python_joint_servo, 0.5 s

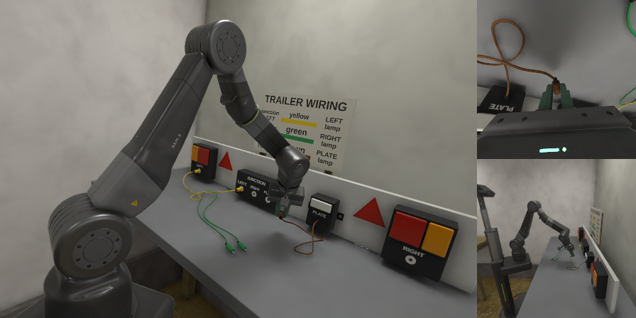R joints 33 39 82 24 41 -55, 543 -312 83, 42 5 -91, -11 99 0, 14. Torso joints 545. Base. Camera -256 -341 436, 94 24 -23, 28 -95 12
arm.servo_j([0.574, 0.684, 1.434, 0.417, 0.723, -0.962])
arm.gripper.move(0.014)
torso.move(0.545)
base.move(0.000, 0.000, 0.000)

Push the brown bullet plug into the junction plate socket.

arm.servo_j([0.301, 0.697, 1.498, 0.042, 0.511, -0.082])
arm.gripper.move(0.000)
